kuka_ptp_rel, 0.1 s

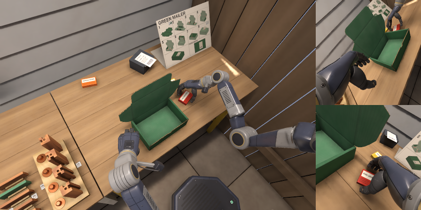R joints -9 36 35 70 13 -78 -34, 599 -208 42, -6 25 -97, 97 23 0, 71, tips 15 4 125, 21 90 125, 4 91 125, -13 92 121, -27 90 109. L joints 48 38 -42 97 56 -84 -30, 528 214 174, 13 -11 -98, -74 65 -17, 62, tips 15 -9 124, 21 -85 126, 4 -86 125, -12 -86 121, -27 -88 109. Torso joints 621. Base. Camera 330 335 896, 33 -39 -86, -67 -74 7

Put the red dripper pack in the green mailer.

R: PTP_REL {A1 0.13, A2 -0.24, A3 0.05, A4 -0.90, A5 0.25, A6 0.98, A7 -0.48}
R: GRIP(74.1)
L: GRIP(62.3)
